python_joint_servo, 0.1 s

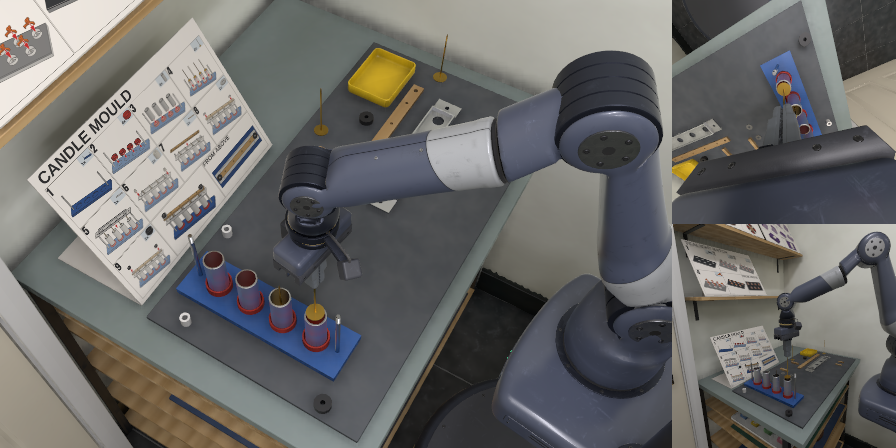R joints -31 31 84 0 66 31, 450 234 233, 0 0 -100, 1 100 0, 2. Torso joints 588. Base. Camera 102 642 1166, 34 -44 -83, -79 -62 1
arm.servo_j([-0.537, 0.534, 1.460, 0.004, 1.149, 0.546])
arm.gripper.move(0.002)
torso.move(0.588)
base.move(0.000, 0.000, 0.000)

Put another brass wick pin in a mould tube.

arm.servo_j([-0.535, 0.539, 1.470, 0.004, 1.132, 0.544])
arm.gripper.move(0.000)
